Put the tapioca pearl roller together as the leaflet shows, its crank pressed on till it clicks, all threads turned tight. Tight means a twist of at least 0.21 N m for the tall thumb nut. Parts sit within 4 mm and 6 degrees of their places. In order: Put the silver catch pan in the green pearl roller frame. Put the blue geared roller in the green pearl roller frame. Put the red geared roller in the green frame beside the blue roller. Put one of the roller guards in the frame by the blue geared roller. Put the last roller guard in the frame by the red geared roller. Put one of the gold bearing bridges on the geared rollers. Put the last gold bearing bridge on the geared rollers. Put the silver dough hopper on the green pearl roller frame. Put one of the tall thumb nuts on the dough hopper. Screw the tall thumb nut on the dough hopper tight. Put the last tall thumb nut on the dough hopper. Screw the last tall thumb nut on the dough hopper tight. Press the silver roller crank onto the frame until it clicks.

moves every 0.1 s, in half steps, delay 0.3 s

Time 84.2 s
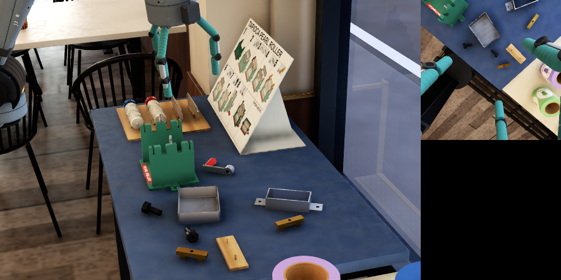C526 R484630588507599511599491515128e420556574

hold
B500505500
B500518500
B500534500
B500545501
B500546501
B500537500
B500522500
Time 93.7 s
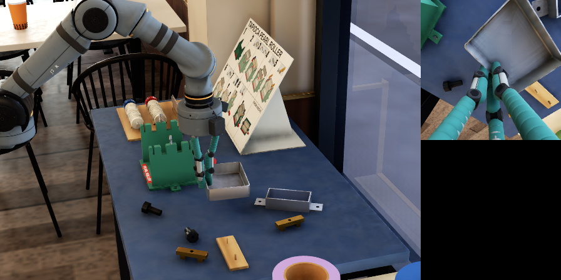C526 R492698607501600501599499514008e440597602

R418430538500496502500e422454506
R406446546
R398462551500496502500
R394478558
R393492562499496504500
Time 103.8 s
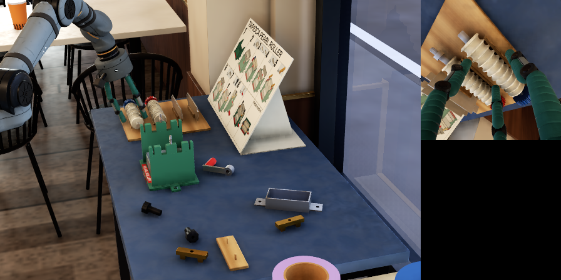C526 R440712740530595507408531477070e401615685

hold
hold
hold
hold
hold
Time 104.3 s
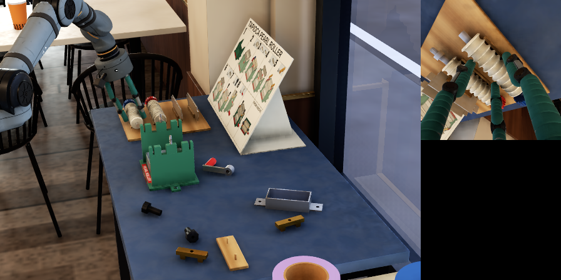C526 R440712740530595507408531477056e401616685

hold
R500492500
R500482500
R502462498
R503442492500500498500
R508420477501500494500
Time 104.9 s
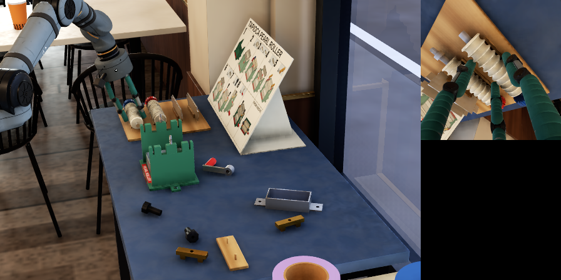C526 R440712740530595507408531477055e401615685

R515408462502500490500
R525410439504500489500
R532418420504500489500
R539432405502500486500
R542446398502502486500
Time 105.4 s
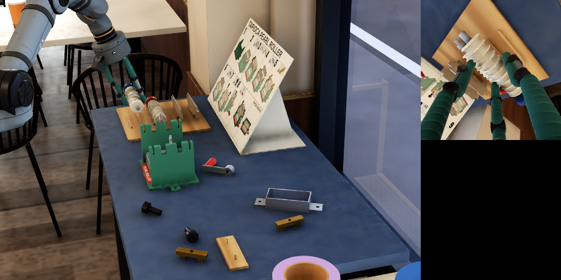C526 R442694735534594508409535477055e399604677

R544458392502502486500
R544466388502500486500
R545472386502500486500
R545480386502502486500
R545488386502502486500
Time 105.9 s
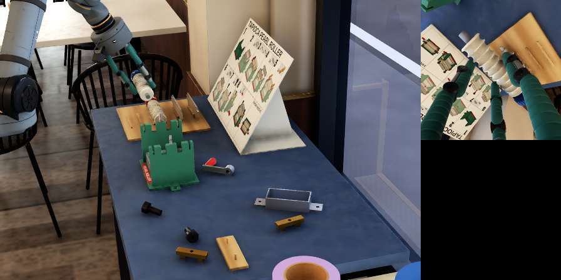C526 R453677709547588512415548479055e399586651

R543494386502500486500
R542504392502500486500
R536514401500502486500
R528524424500502488500
R520528445502502490500
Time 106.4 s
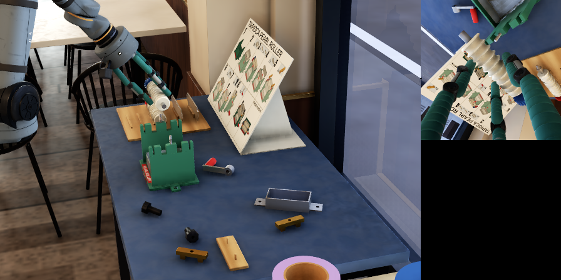C526 R466672678559579516423561481055e399579625

R512524468501500494500
R505516485501500496500
R501508494
hold
hold
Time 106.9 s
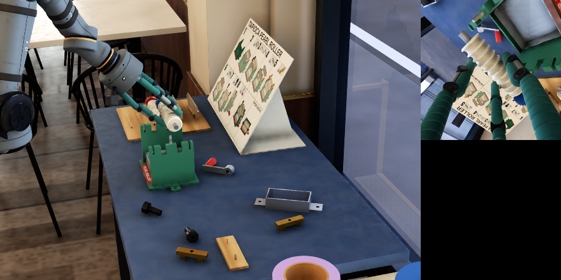C526 R473678659568572517431570482055e402580615

hold
hold
R502500498502500498500
R505502497
R505506497
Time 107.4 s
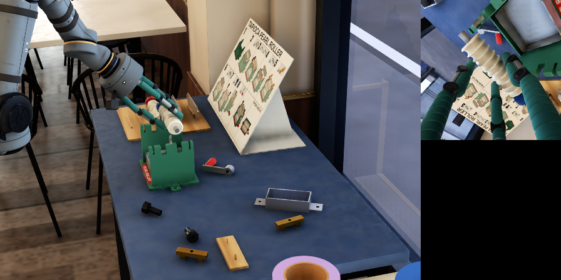C526 R473679658568571517431570482055e402581615

R504516499500500498500
R502526498
R500530498e510526510
R498532498
R498526498
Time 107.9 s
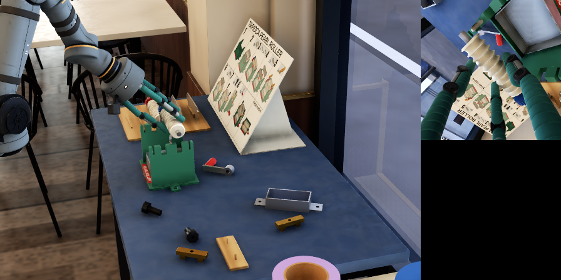C526 R475682658569570517432572483055e404583616

R498522500
R498520500
R498520498500500500500
R498514498
R500506500
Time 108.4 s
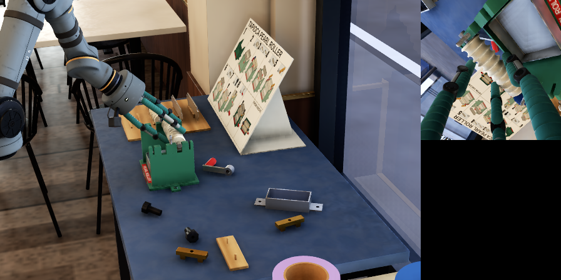C526 R475690658570570517432572484055e406588619

R500502500
hold
hold
R500500500500500500511
hold
hold
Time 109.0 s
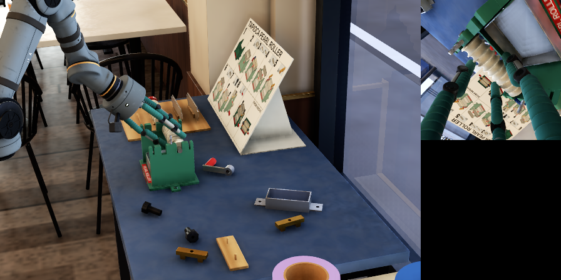C526 R475693658570569517432572484055e407591621

hold
hold
hold
R496498499
R492494497
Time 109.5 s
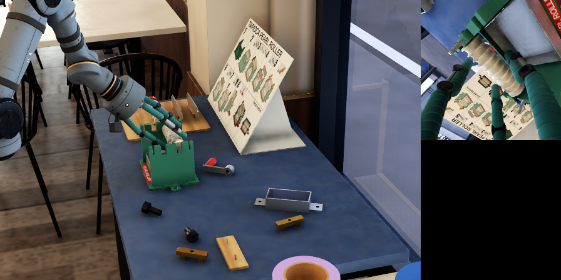C526 R475693658570569517433572484066e407591621

R486484498
R476470498500500502500
R470454511499500504500
R467442527497500508500
R466440553496500511503
R469444582496500513500
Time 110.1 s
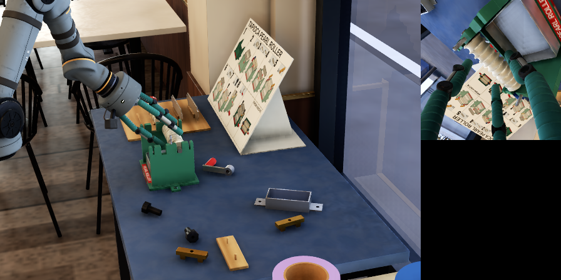C526 R471689658570570517432572484066e404587619

R471456605495498515500
R473472617495498515500
R477484620496500513500
R481494619496500513500
R483500621498498514500
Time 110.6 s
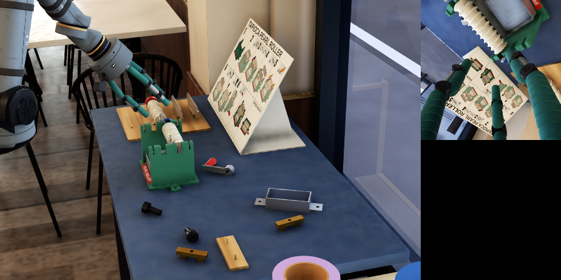C526 R462675674561578515424563481069e398579622

R485508621498498514500
R485516617498500514500
R487524618498498514500
R490534612498498512500
R494548604498498512500
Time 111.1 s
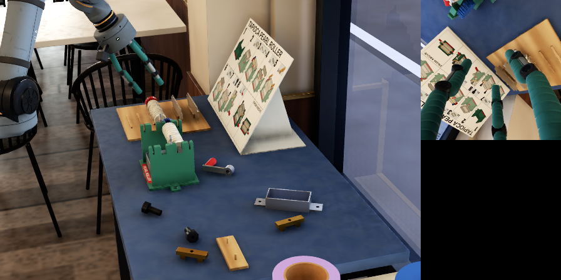C526 R456674707548587512416549479069e400586649

R496562591500498510500
R499572573501498508500
R503568549501498506500
R507560530501500504500
R507544516502500502500
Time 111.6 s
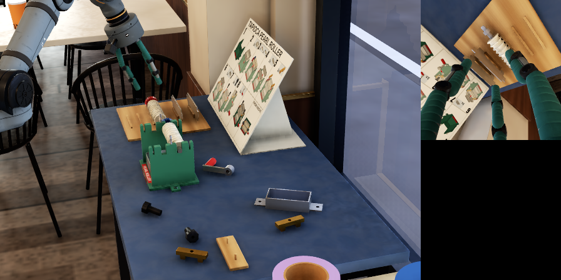C526 R453685736534594508409535476069e404605677

R507528507
R504514503
hold
hold
hold
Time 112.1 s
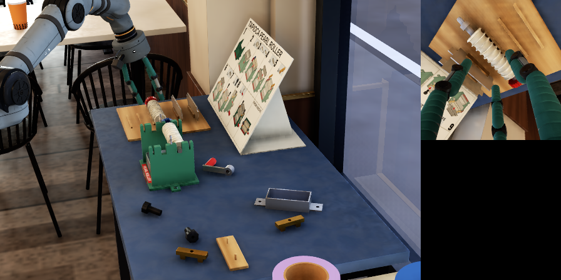C526 R454700744530595508408531476069e406619687

hold
R502508498
R504516499
R508524499498502500500
R510530500
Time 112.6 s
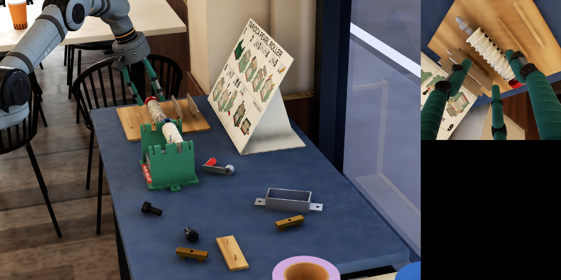C526 R454701744530595508408531476069e406619686

R510534500
R510528502
R508522501
R504516503
R502510500
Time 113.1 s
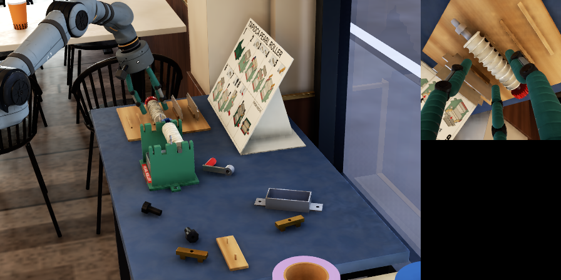C526 R456708744530595507408531476069e408623688

R502506500
hold
hold
R500500500500500500477
R500500500
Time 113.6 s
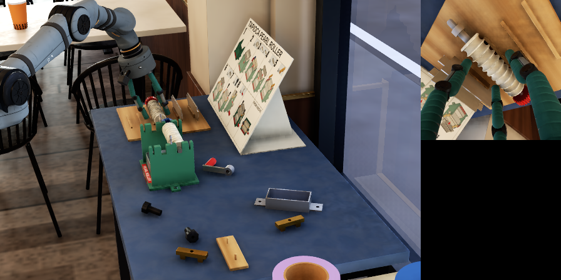C526 R457712744530595507408531476069e409626688

hold
hold
hold
hold
hold
hold
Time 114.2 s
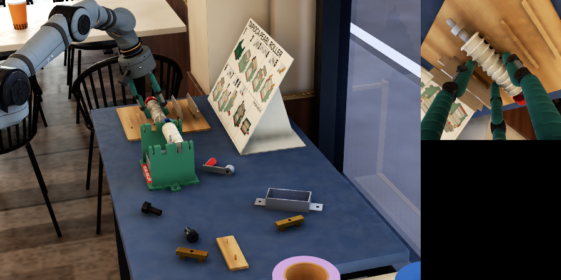C526 R457712744530595507408531476056e409626688

hold
hold
R500494500
R500482500
R500460498
R502438490500502498500
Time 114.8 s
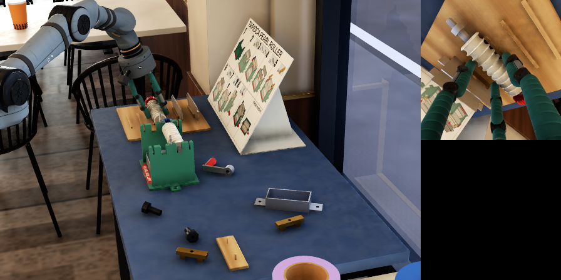C526 R457712744530595507408531477055e409626688

R503418474501500494500
R503406458504500491500
R506408434504500489500
R507418414502500488500e491414413
R508432398502502488500
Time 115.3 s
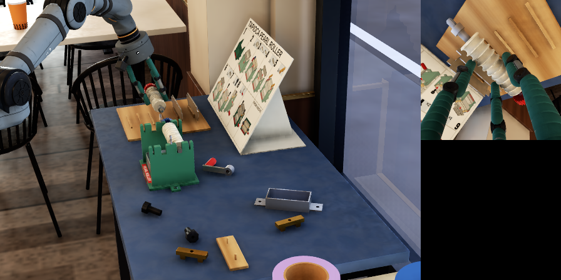C526 R458697741534594508409535477055e407617685

R510446388502502486500
R509456382502502486500
R508464377500502486500
R510474376500502486500
R510480376502500486500
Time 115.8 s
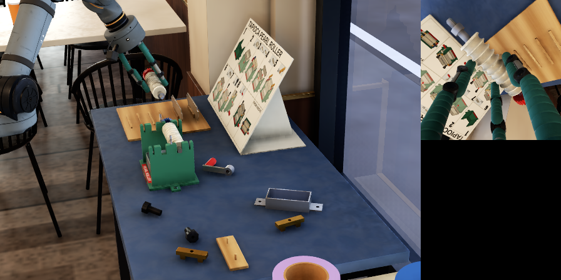C526 R460678715547588512415548479055e404593659

R508488373502500488500
R508494375500502486500
R508504384500502486500
R508514396502502486500
R507524414502502488500
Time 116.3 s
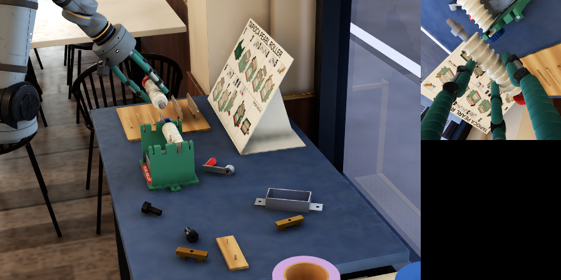C526 R463672680559579515423561481055e399580629

R503530436501502492500
R500526464501502494500
R499518484
Re502506500
R500502498
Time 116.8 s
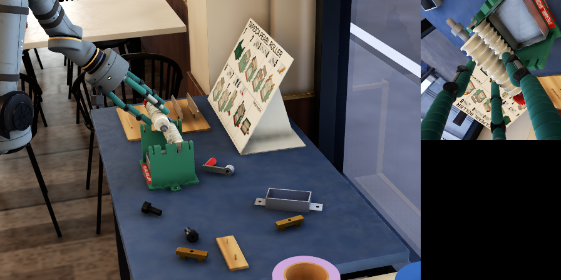C526 R465677657569571517431571483055e397579613

hold
hold
hold
R500504500
R498516500
R498528500498502498500
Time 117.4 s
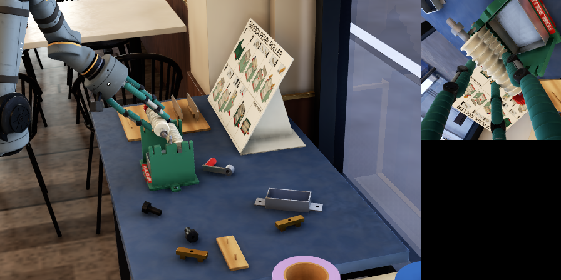C526 R465679656569570516432571483055e398580613

R498534500
R498536500500500500500
R498530498
R498524498
R498520500
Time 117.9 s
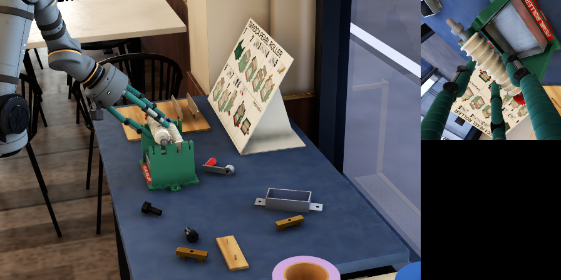C526 R465685656570570515432572483055e400583618

R498518500
R500514498
R500508500
R498504500
hold
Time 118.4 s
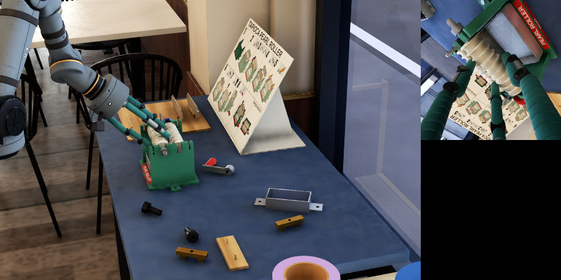C526 R465692656570570516432572483055e402587622

hold
R500502498498500502511
hold
hold
R500500500
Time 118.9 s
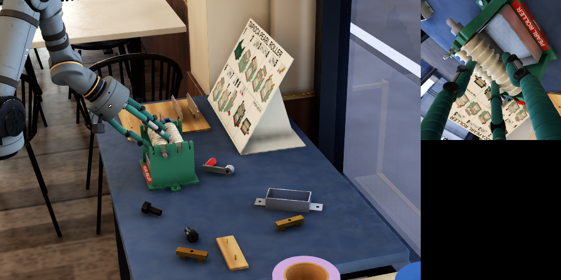C526 R465693656570570516432572484055e402588622

hold
R496494499
R490488498
R480478500502498502500e482484474
R474466508505498505491e472478461
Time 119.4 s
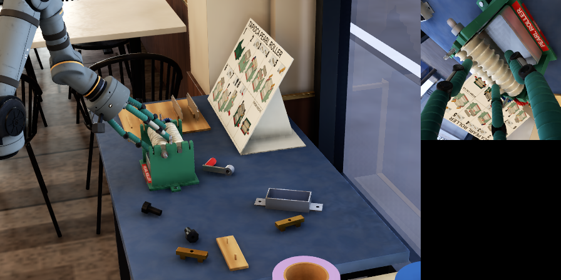C526 R465693656569570515432571483066e402588622

R477454526508496512500e482472452
R485452550513492521461e493470462
R498462571516490525500
R508472583516490527500
R512478579514490523500
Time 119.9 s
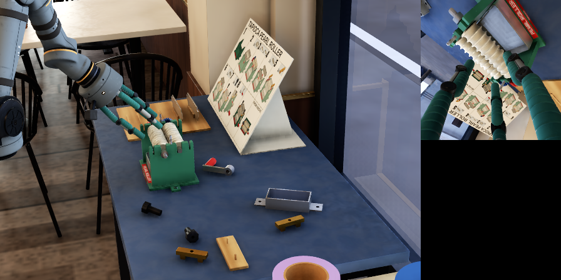C526 R459684660564574521427567485056e398583614

R511484565513494517500
R512492547510496510500
R515492539507496507500
R518492538506498509500
R515496539506498509500
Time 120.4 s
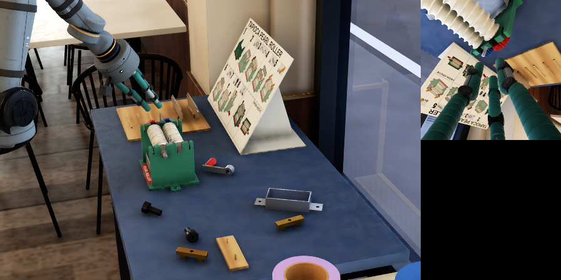C526 R461678679545582535416552486026e401578617

R516500549508496514500
R522504573511492520500
R524508596514490525500
R525514610515488529500
R528520615517488531500
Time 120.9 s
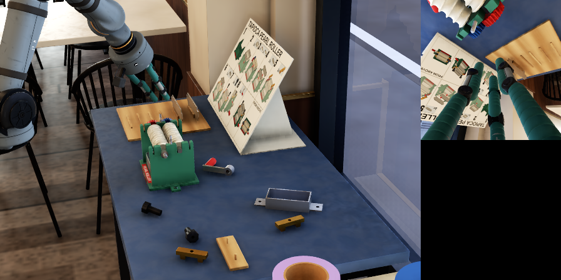C526 R465678692534584542411543486027e408582622

R529530613517488531500
R528540607517490531500
R522550595515492529500
R517556578514492525500
R510556557511494518500
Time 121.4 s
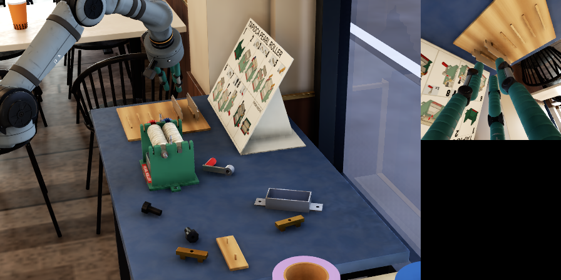C526 R472683722504584555404518480026e427602639

R506550536508496514500
R503536519505498507500
R503524509502500502500
R501510504
hold
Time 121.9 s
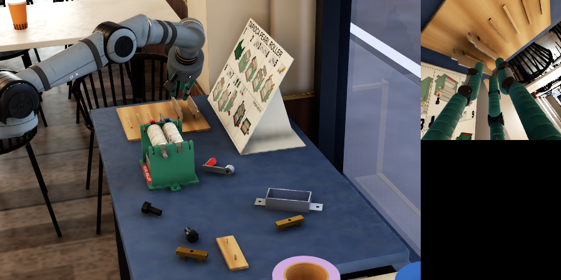C526 R475696738484577562403501474026e441630656

hold
hold
R498506502502500500500
R497514504
R497522508
R494528509
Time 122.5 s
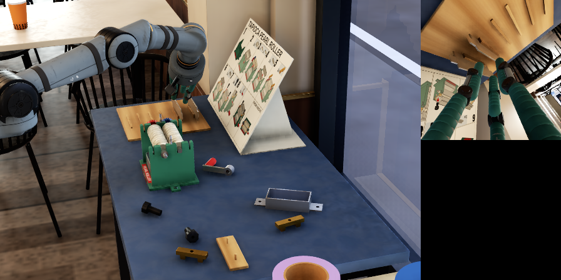C526 R475698739484577562403500475027e441634657

R494530511
R496528509
R498520510
R499514506
R499510504
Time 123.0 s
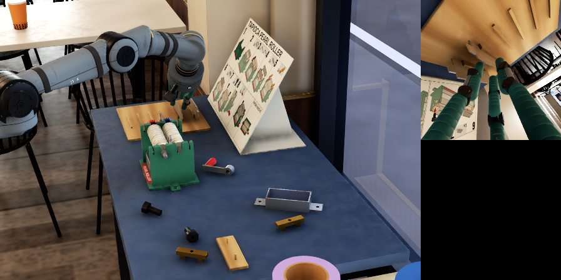C526 R474704741484576562403500474026e441638658

R500508502
hold
hold
R500498500500500500473
hold
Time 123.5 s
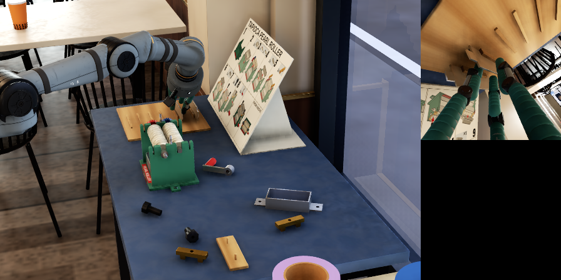C526 R474708743484576563403500475027e441641660

hold
hold
hold
hold
hold
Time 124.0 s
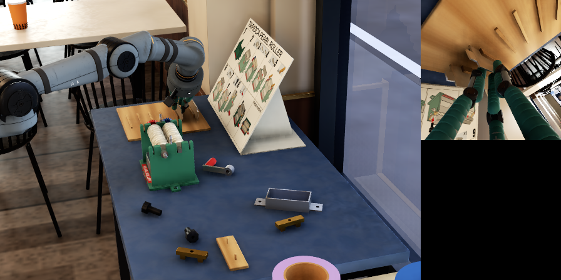C526 R474708743484576563403500475011e441641660

hold
hold
hold
R500494500
R500484500
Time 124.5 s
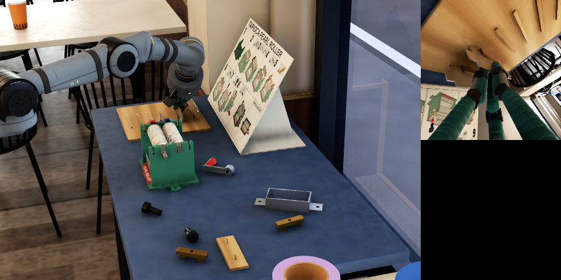C526 R474708743484576563403500475007e441641660

R501468496
R501452492
R502436478
R503426458
R506426430500500502500
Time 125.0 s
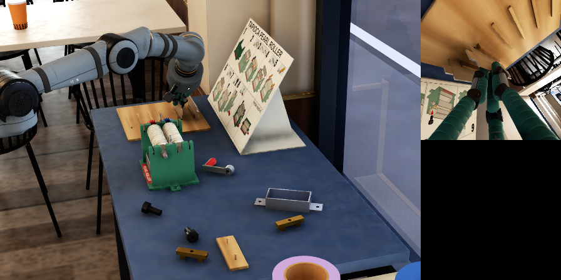C526 R474703742484576563403501475007e441639660

R508432408
R511444394498500502500
R510454384498500502500
R509464380498500502500
R511470378
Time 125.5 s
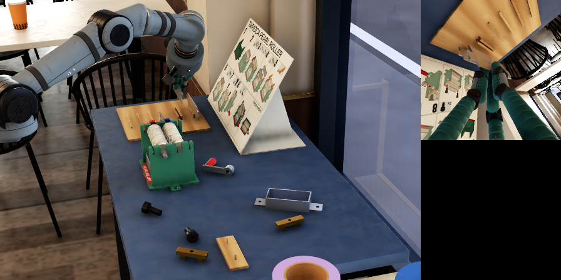C526 R476685725485576563403501476007e440621647

R511476378498500502500
R511480378
R511484378500500502500
R512488376
R513496382498502502500
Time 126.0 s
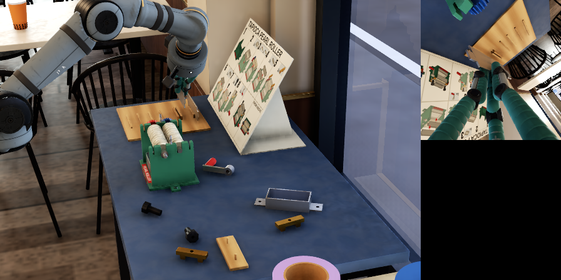C526 R479676692486577562403501477007e439605622

R513504393
R509512414
R508518434
R503520460
R502516480
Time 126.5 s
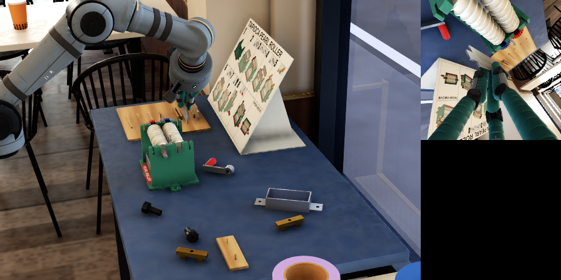C526 R482674661487577562402501479007e438600602

R501508492498502500500
R500502498
hold
hold
hold
